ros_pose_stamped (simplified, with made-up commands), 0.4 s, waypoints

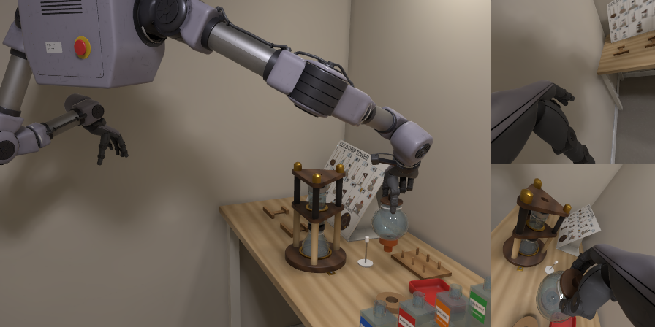R 374 -636 262, -1 1 -100, 94 34 0, 47, tips 15 16 124, 23 77 125, 5 77 125, -12 43 56, -28 40 51. L 333 306 291, 0 -1 -100, -100 0 0, 96, tips 15 12 123, 26 -105 124, 5 -106 125, -16 -106 122, -40 -102 103. Base. Camera -827 -835 706, 85 45 -27, 47 -88 -1
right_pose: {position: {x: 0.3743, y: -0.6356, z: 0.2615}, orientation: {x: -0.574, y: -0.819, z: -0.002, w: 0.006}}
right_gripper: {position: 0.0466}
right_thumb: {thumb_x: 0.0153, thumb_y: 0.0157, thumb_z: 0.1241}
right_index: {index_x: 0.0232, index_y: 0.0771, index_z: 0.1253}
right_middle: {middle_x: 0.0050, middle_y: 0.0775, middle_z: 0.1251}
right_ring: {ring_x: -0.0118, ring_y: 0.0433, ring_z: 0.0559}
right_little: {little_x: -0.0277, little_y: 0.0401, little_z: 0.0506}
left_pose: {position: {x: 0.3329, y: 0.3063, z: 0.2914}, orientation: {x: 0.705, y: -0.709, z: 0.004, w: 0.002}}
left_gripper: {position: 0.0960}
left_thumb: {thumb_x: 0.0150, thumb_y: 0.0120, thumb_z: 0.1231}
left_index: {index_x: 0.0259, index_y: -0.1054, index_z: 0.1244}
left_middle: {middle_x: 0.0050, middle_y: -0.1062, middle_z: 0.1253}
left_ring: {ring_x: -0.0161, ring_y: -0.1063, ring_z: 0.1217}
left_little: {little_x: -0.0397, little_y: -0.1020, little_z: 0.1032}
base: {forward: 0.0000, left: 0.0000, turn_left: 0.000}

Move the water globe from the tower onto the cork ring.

right_pose: {position: {x: 0.3135, y: -0.6688, z: 0.1875}, orientation: {x: -0.607, y: -0.795, z: -0.001, w: 0.000}}
right_gripper: {position: 0.0320}
right_thumb: {thumb_x: 0.0165, thumb_y: 0.0334, thumb_z: 0.1211}
right_index: {index_x: 0.0223, index_y: 0.0689, index_z: 0.1242}
right_middle: {middle_x: 0.0050, middle_y: 0.0681, middle_z: 0.1227}
right_ring: {ring_x: -0.0117, ring_y: 0.0434, ring_z: 0.0560}
right_little: {little_x: -0.0275, little_y: 0.0402, little_z: 0.0506}
left_pose: {position: {x: 0.3332, y: 0.3062, z: 0.2914}, orientation: {x: 0.705, y: -0.709, z: 0.004, w: 0.001}}
